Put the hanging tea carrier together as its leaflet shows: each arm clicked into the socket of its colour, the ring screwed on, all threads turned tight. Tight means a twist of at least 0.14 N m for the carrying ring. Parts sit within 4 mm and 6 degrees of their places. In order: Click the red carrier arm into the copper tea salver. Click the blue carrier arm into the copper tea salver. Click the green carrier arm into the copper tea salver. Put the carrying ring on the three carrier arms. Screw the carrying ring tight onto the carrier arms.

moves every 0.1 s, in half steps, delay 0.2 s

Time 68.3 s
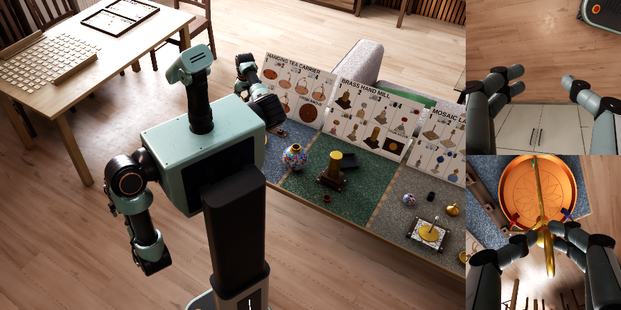C547 R497823638493600497418493444013t500485644i512513645m488517646e522766562 L376840489484599505569515429044t500531646i512470647m488470647e426795418

R501512496
R498508498
R499508496500508500500t500531483i500476488m500467482
R499504496500546500500
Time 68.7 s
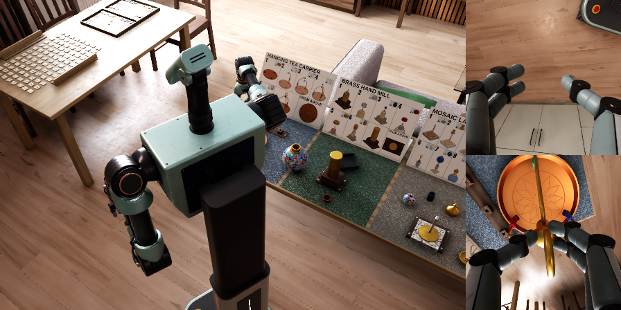C547 R497827638493600497418493444013t500485644i512513645m488517646e521766562 L376840489484599505569515429044t500531646i512470647m488470647e426795418

R497502493500586500500
R497502493500606500500i500479489
R497502495500610500500
R497502495500610500500
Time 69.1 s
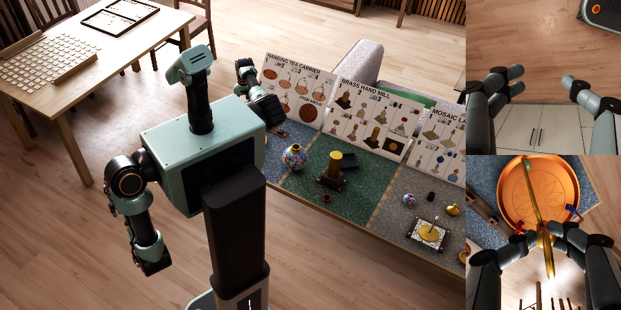C547 R497827637493600500404493473012t500485644i512511645m488517646e521768561 L376840488484599505569515429044t500531646i512470647m488470647e426795418

R495502495500612500500
R495502497500610500500
R495502497500608500500
R497502497500608500500
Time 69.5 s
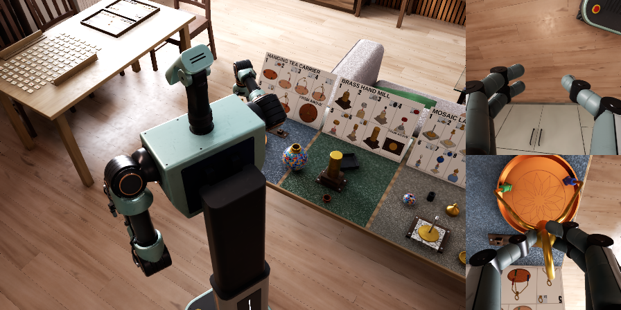C547 R496828637495600505415493552012t500485644i512510644m488517646e522771558 L376840488484599505569515429044t500531646i512470647m488470647e426795418

R496502499500612500500t500531482i500481490
R496502499500612500500
R498502500500608500500
R498502502500608500500
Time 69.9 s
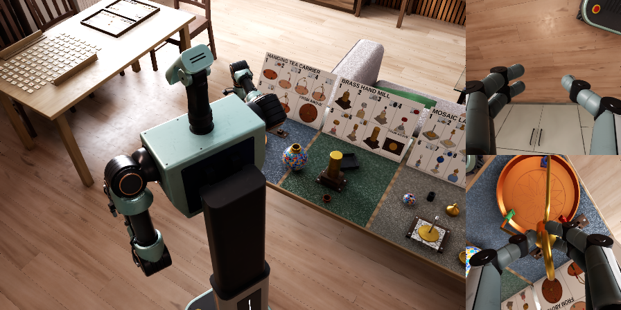C547 R495828637501600507479493598011t500485644i512510644m488517646e520772558 L376840488484599505569515429044t500531646i512470647m488470647e426795418

R498502502500610500500
R500502500500608500500i500483491
R500502500502610500500
R500502500502610500500
